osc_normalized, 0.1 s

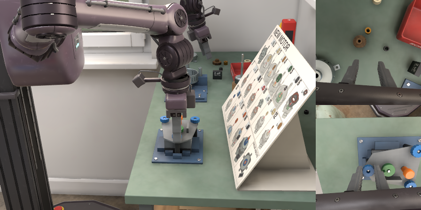R 409 -313 70, 0 0 -100, 6 100 0, 23. L 567 331 58, 29 6 -96, 22 -98 1, 40. Base. Camera 363 -1192 571, 0 90 -43, 100 -2 -4

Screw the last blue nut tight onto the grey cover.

[0.000, 0.000, 0.000, 0.001, 0.000, -0.010, 0.30, 0.000, 0.000, 0.000, 0.000, 0.000, 0.000, 0.28, 0.000, 0.000, 0.000]
